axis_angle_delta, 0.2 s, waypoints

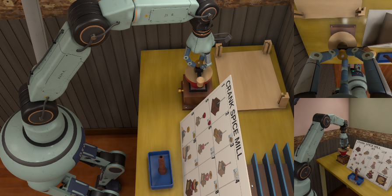R 493 229 1005, -1 0 -100, -40 -92 0, 22, tips 0 -20 146, 16 8 145, -13 14 146. Base. Camera 484 -588 1925, -14 57 -81, 99 12 -8

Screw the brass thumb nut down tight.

position: 0.1 0.1 0.1; rotation: 0.00 0.00 -1.00 9.0; gripper: 0.7; thumb: 0.0 2.3 -1.2; index: -2.5 -1.0 -1.5; middle: 1.9 -2.7 -1.8
